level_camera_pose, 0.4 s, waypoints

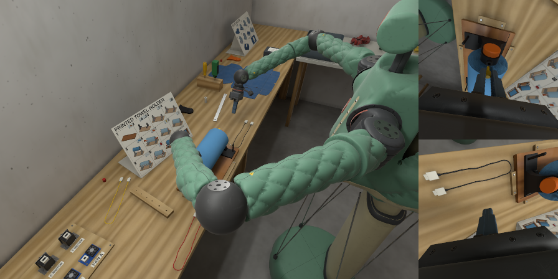R 145 974 1344, -18 91 -38, -38 -42 -82, 0. L -85 908 849, 15 94 31, -90 0 43, 13. Base. Camera 1098, 0 67 75, 100 1 0
R536744586482591462462458418000 L479727462515594531410500543013 B500500500

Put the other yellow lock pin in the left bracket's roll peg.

L478728462515594531410500543000
